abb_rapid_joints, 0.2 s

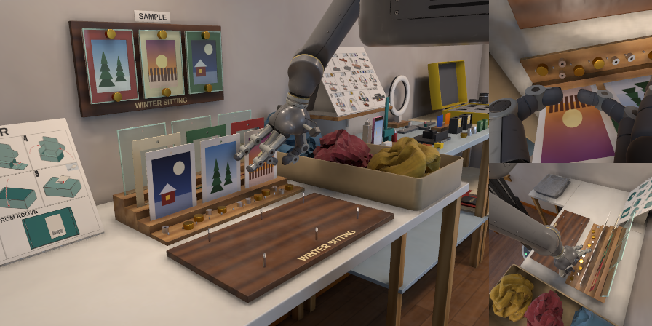R joints 72 71 35 101 -92 20 -47, 515 -355 103, 30 -2 -95, 42 90 12, 19, tips 0 -23 158, 30 120 161, 0 20 160, -30 124 157. Torso joints 986. Camera 16 666 401, 50 -83 -25, -86 -51 -3
MoveAbsJ [72.4,71.3,34.8,101.1,-91.6,20.3,-47.0], vmax, fine, tool0;
g_MoveTo 19.5;
Set_thumb [0.0,-22.8,157.7];
Set_index [30.3,120.5,160.7];
Set_middle [0.0,20.0,159.6];
Set_ring [-30.3,124.5,157.0];
Set_torso [985.8];

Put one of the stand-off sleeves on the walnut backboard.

MoveAbsJ [73.5,74.5,33.3,100.3,-106.0,15.5,-31.7], vmax, fine, tool0;
g_MoveTo 19.6;
Set_thumb [0.0,-22.7,157.8];
Set_index [30.3,125.5,155.9];
Set_middle [0.0,20.3,159.8];
Set_ring [-30.3,125.0,157.2];
Set_torso [984.8];
